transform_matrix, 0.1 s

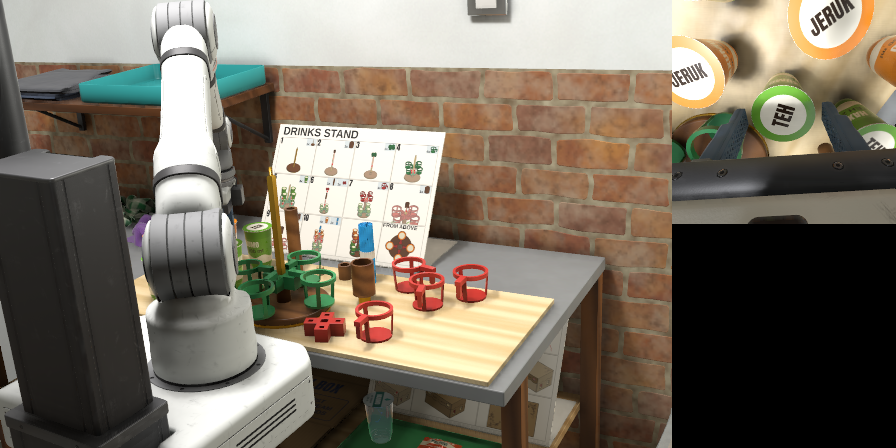R 543 369 110, 1 0 -100, 87 50 0, 75. Camera -749 -794 714, 78 54 -32, 54 -84 -8
matrix: -0.500 0.866 0.007 0.543 0.866 0.500 -0.003 0.369 -0.006 0.005 -1.000 0.110; gripper: 0.075

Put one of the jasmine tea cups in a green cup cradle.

matrix: -0.500 0.866 0.009 0.543 0.866 0.500 -0.003 0.369 -0.007 0.006 -1.000 0.100
